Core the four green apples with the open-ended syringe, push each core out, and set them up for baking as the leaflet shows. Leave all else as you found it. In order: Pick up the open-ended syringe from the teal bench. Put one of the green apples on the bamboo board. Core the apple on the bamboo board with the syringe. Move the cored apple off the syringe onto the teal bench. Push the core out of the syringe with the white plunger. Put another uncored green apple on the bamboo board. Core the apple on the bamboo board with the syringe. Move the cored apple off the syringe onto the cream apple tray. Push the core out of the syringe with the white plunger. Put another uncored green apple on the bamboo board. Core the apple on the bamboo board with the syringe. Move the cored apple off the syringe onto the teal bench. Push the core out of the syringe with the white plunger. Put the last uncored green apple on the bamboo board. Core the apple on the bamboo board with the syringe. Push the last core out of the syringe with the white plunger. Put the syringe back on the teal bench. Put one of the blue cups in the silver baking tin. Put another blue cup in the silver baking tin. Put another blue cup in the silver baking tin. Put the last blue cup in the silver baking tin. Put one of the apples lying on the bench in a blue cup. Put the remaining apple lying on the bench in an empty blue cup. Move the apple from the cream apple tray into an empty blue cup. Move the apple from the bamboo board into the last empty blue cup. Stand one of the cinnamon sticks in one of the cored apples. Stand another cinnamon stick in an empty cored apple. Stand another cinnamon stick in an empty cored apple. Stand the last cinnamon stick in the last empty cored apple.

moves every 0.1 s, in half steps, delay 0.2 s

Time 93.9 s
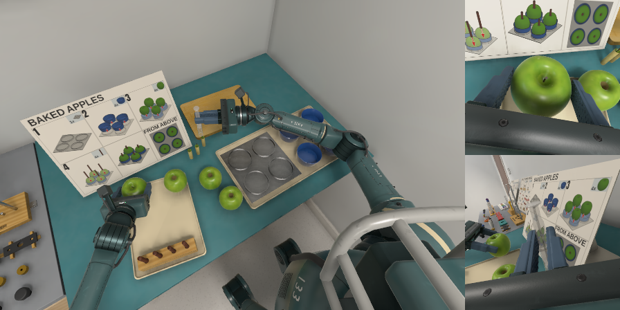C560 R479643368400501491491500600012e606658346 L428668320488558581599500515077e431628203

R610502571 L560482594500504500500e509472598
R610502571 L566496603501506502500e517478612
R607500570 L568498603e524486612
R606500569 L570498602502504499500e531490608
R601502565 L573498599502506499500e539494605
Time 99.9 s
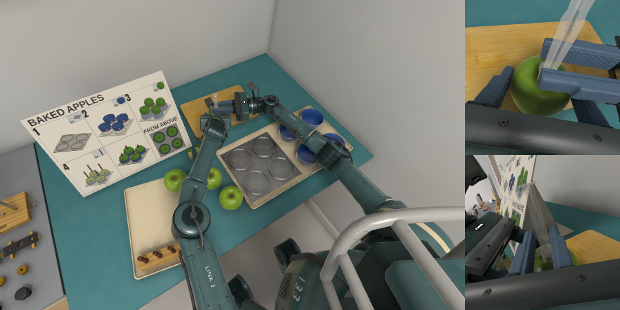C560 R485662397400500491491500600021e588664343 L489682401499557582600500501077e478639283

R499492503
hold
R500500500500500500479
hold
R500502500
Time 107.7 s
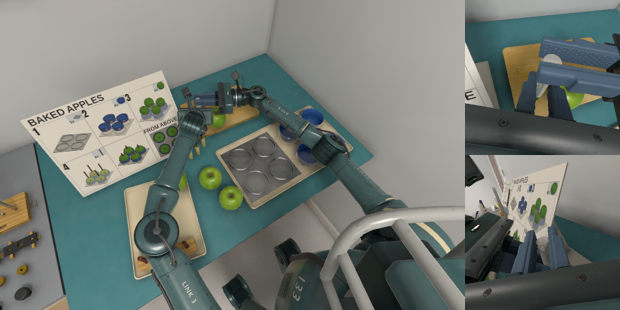C560 R470644388400500492492500600016e581654343 L473662393499557582600500501016e463628273

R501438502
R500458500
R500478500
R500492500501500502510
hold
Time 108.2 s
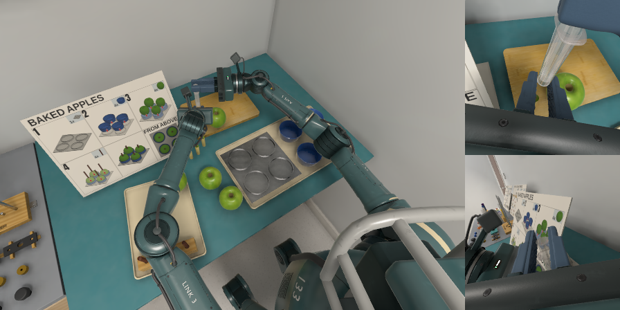C560 R470629388400501491491500600016e581646344 L473663393498557582600500502015e463628273

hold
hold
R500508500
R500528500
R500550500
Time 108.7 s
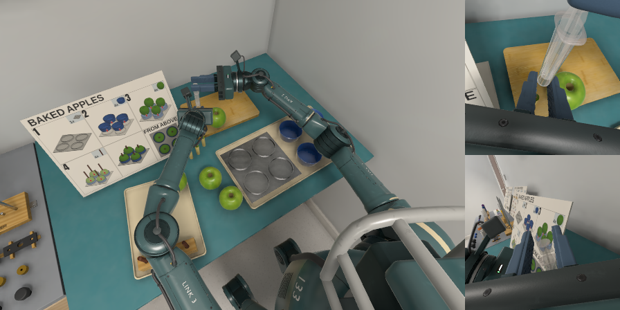C560 R470629388400500491491500600026e580646344 L473663392498557582600500502015e463629273

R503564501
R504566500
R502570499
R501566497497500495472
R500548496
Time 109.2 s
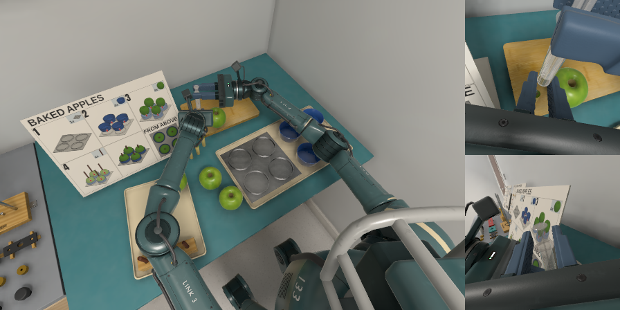C560 R471638388400498492492499600027e581653344 L473666392498560580600500502016e463630274

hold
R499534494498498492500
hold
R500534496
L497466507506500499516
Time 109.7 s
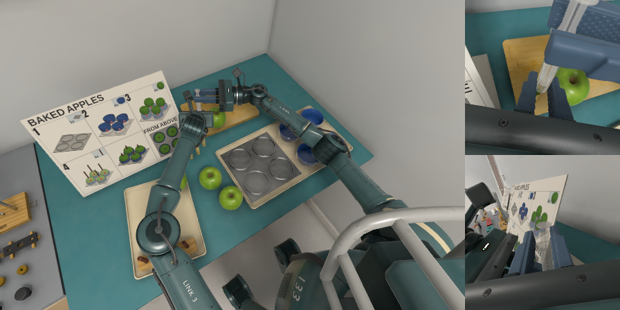C560 R471642389400497493493499600021e582656343 L474667392498560580600501501016e463630274

hold
hold
hold
R500490500
R501470502
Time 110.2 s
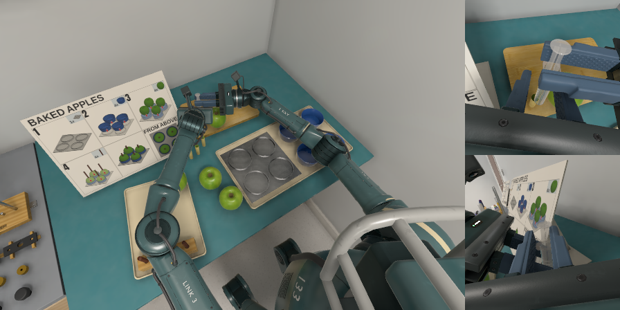C560 R471647388400500492492500600020e582657343 L473663393499558582600500501032e463629273

R500460500
R500476500
hold
L500502500
R500500500
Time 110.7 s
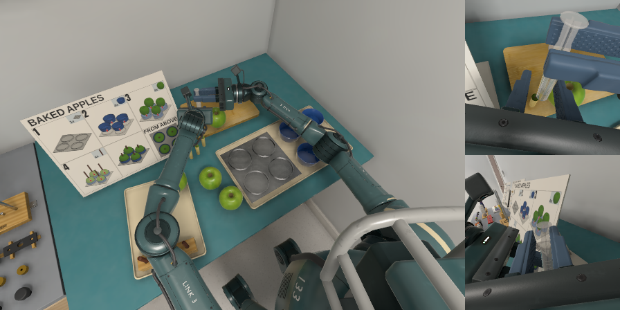C560 R471641388400500492492500600020e582654344 L473663392499558582600500502032e463629273

L500500500500500500468
hold
hold
hold
R501500502
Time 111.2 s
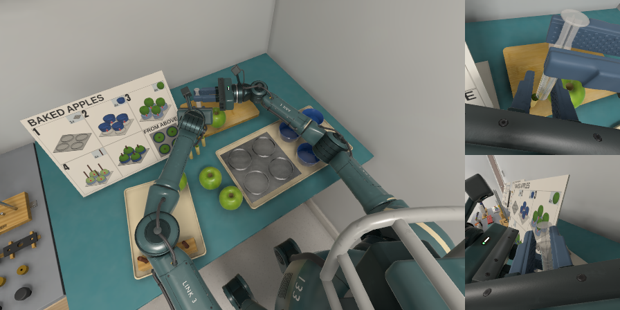C560 R471641388400500492492500600020e582654344 L473663393499558582600500501019e463629273

hold
hold
L497500499
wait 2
L498500504
R503500501500500500510 L497500507
R502500499500500500507
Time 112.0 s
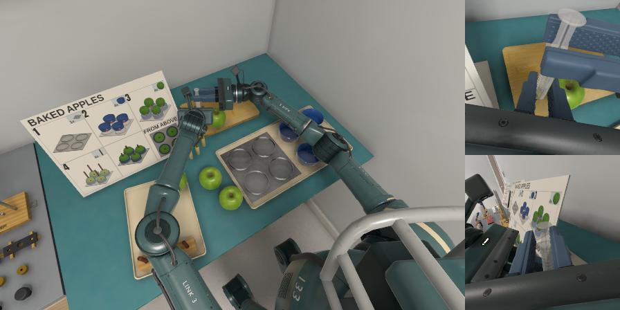C560 R470641388400500492492500600020e582654344 L473663393499558582600500501015e463629274

hold
hold
hold
R497498499
R496494500500500500473
hold
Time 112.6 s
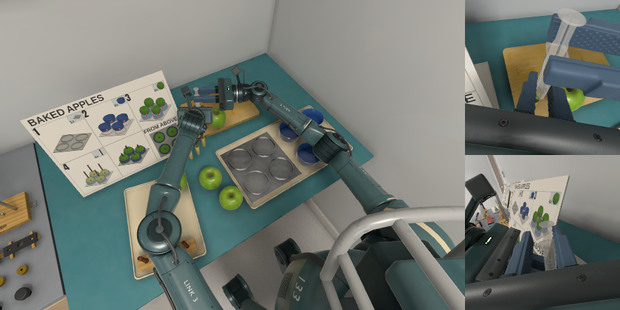C560 R471641388400500492492500600027e582654344 L473663393499558582600500502015e464629274

R497496495500498500500
hold
hold
hold
R498498497502498499510
R498498497502498499508
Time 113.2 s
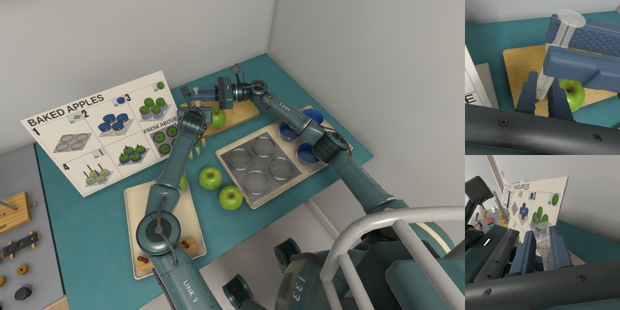C560 R470640389400500492492501600020e581653344 L473663393499557582600500502015e464629274

hold
hold
hold
hold
R499500503
R499500506
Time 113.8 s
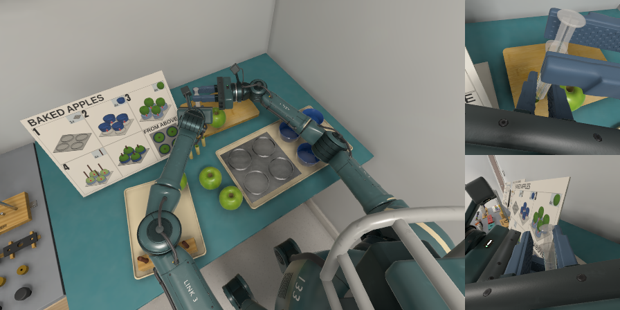C560 R470640388400501491491500600028e581653343 L473663393499558582600500502015e464629274

hold
R501498502
hold
R501500502500500500472
R500500500
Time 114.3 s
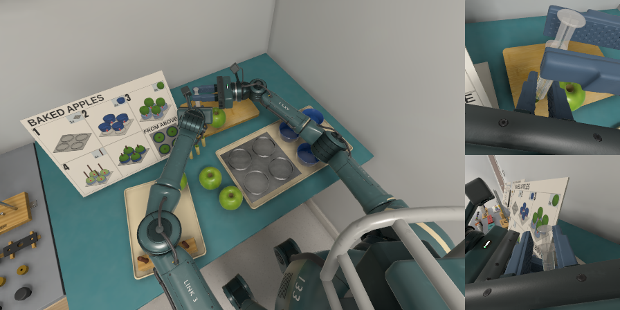C560 R470640389400501491491500600028e580652343 L473663393499558582600500502015e464629274

hold
hold
L498500501
hold
hold
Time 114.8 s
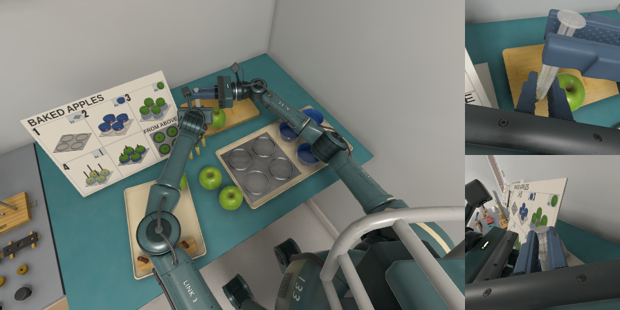C560 R470640389400500492492500600012e580652343 L473663393499557582600500501015e464629274

hold
R499484498
R499468498
R499456498501500502500
R499458498
R498456501
R499460498
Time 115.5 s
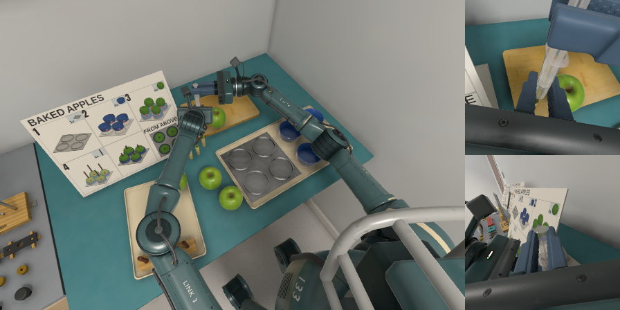C560 R470634390400501492492500600012e579649344 L473663393499557582600500501016e464629274

R499472498
hold
hold
hold
R500496496501498502515
hold
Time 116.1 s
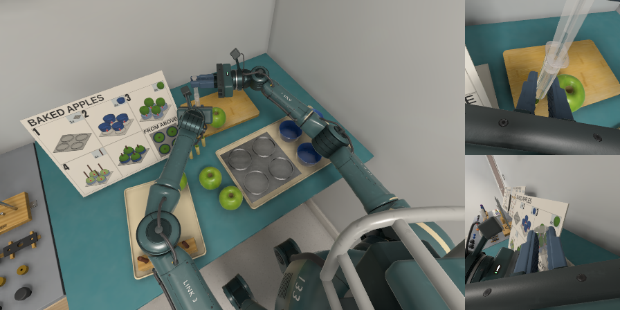C560 R470628390400501492492500600012e578645344 L473663393499557582600500501015e464629274

R499500498500500500500
hold
hold
R501500502
R501504502
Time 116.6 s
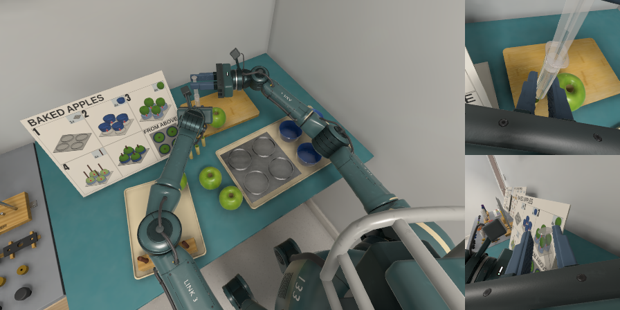C560 R470628389400500492492500600027e578645344 L473663393499558582600500502015e464629274

R499524498
R500548496
R502558496
R502554496
R501532497
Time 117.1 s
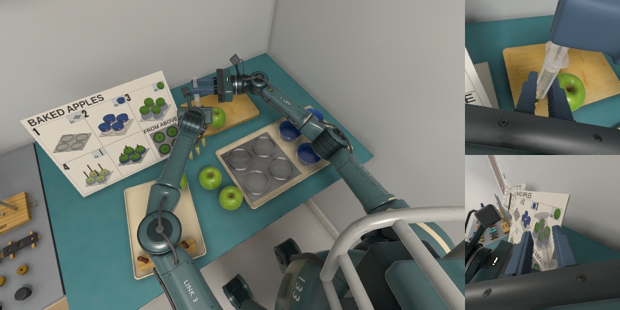C560 R470634389400500492492500600027e579648344 L473663393499558582600500502015e464629274

R499512498
hold
R500502500500500500473
hold
hold
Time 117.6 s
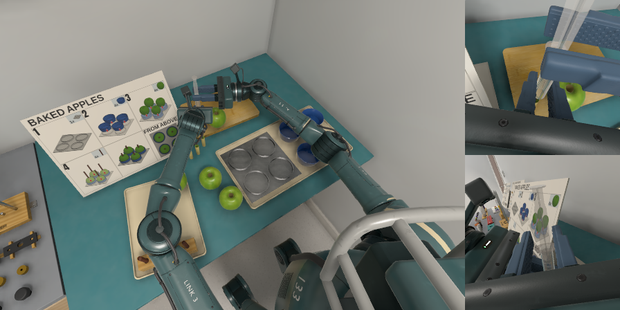C560 R470640389400500492492500600027e580653343 L473663393499558582600500502015e464629274

hold
hold
hold
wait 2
L500500500498500501517
hold
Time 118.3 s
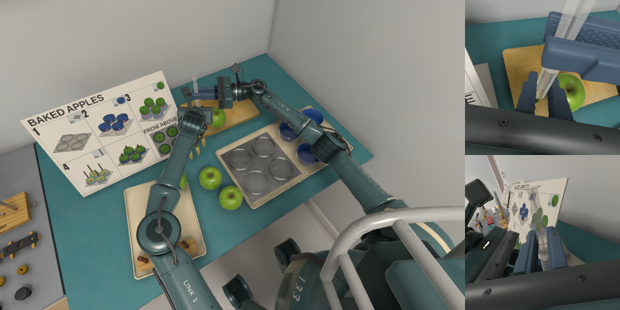C560 R470640389400500492492500600013e580653343 L473663393499557582600500501015e464629274

hold
hold
L502502499499500498500
hold
L500500500
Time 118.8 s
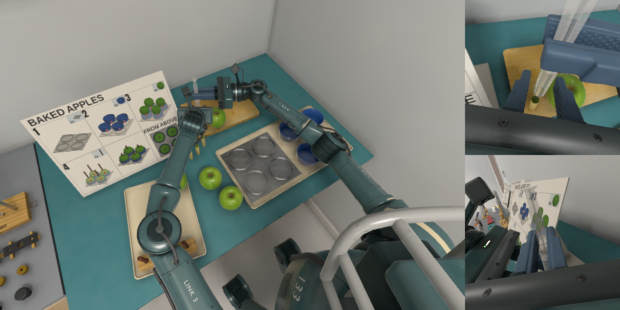C560 R470640389400500492492500600012e580653343 L473663393498557582600501501032e464629274

hold
L500500500
hold
hold
R506468501501500497500 L499498472
R519442505499504491500 L500496446
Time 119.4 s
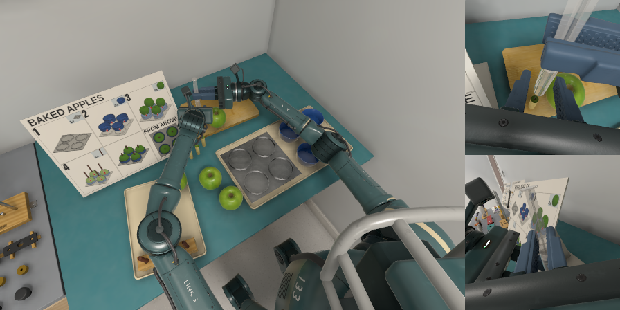C560 R470640389400500492492500600012e580653343 L473663393499558582600500501032e464629274

R559452508500510474500e580440526 L499486437
R598490515502518457500e621428529 L501484448
R625514519500522446500 L500490469
R628524517496522444500 L500498488
R629526519493524443500
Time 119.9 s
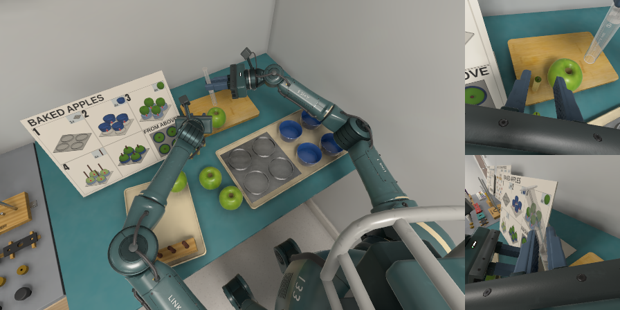C560 R489634392404528504504500600012e602637348 L473661381499557582600500501032e454623264

R631526518490524442500
R632524515487524445500
R632524515484522444500
R633526514483522445500
R634524511481524446500e515460486
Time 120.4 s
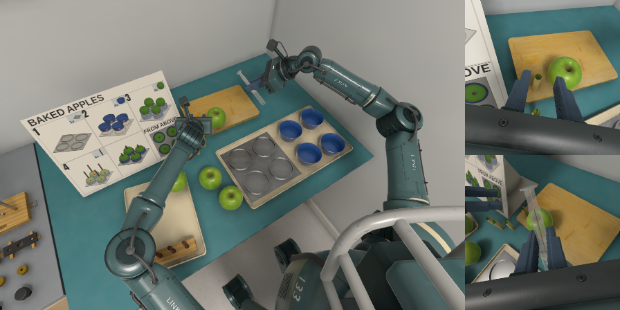C560 R524642397433572518527500596012e620622345 L473661381499557582600500501032e454623264

R636522510478524445500
R635518509476522446500
R632518508473522449500
R626516507472522451500
R603512503476518461500
